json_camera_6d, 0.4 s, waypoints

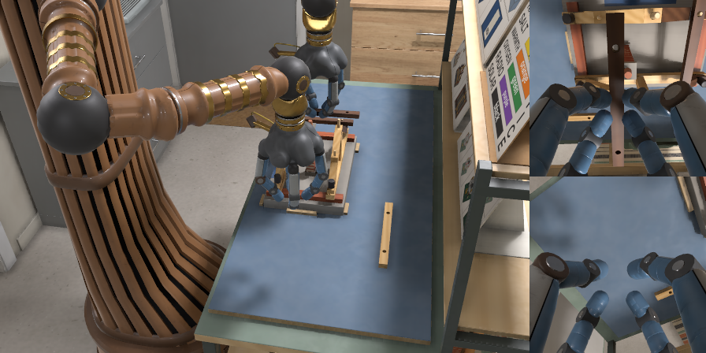R 60 36 1312, 5 79 61, 100 -7 0, 37, tips 0 -28 179, 28 0 179, 0 29 179, -29 0 179. L 136 -171 1505, 5 79 61, -50 -51 70, 21, tips 0 20 178, 21 -2 178, 2 -20 178, -20 1 178. Base. Camera 1052, -5 -79 -61
{"right": {"position": [0.060, 0.036, 1.312], "rotation": [-0.041, -0.610, 0.791, 0.998, -0.066, 0.001], "gripper": 0.037, "thumb": [0.000, -0.028, 0.179], "index": [0.028, 0.000, 0.179], "middle": [0.000, 0.029, 0.179], "ring": [-0.029, 0.000, 0.179]}, "left": {"position": [0.136, -0.171, 1.505], "rotation": [-0.863, 0.342, -0.372, -0.502, -0.506, 0.701], "gripper": 0.021, "thumb": [0.000, 0.020, 0.178], "index": [0.021, -0.002, 0.178], "middle": [0.002, -0.020, 0.178], "ring": [-0.020, 0.001, 0.178]}, "base": [0.000, 0.000, 0.000]}

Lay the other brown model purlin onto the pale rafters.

{"right": {"position": [0.061, 0.037, 1.312], "rotation": [-0.041, -0.611, 0.791, 0.998, -0.066, 0.001], "gripper": 0.037, "thumb": [0.000, -0.028, 0.179], "index": [0.028, 0.001, 0.179], "middle": [0.000, 0.028, 0.179], "ring": [-0.029, 0.000, 0.179]}, "left": {"position": [0.104, -0.092, 1.518], "rotation": [-0.859, 0.338, -0.384, -0.510, -0.498, 0.701], "gripper": 0.005, "thumb": [0.000, 0.015, 0.176], "index": [0.014, 0.004, 0.175], "middle": [-0.004, -0.014, 0.175], "ring": [-0.013, -0.004, 0.175]}, "base": [0.000, 0.000, 0.000]}
